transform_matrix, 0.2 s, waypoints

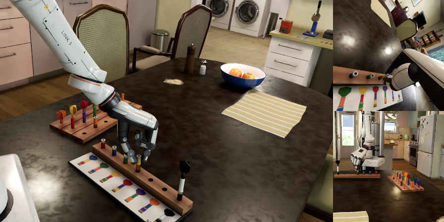R 504 71 85, 1 -25 -97, 99 -17 5, 0, tips 22 50 176, 23 81 178, 9 64 90, -14 61 80, -31 59 73. Camera 102 -638 659, 50 74 -45, 85 -51 11
matrix: 0.172 0.985 0.007 0.504 0.953 -0.165 -0.255 0.071 -0.250 0.050 -0.967 0.085; gripper: 0.000; thumb: 0.022 0.050 0.176; index: 0.023 0.081 0.178; middle: 0.009 0.064 0.090; ring: -0.014 0.061 0.080; little: -0.031 0.059 0.073

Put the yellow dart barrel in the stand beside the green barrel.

matrix: 0.169 0.986 -0.007 0.504 0.952 -0.165 -0.258 0.071 -0.255 0.037 -0.966 0.077; thumb: 0.022 0.054 0.175; index: 0.023 0.076 0.177; middle: 0.009 0.063 0.095; ring: -0.014 0.059 0.084; little: -0.030 0.058 0.075
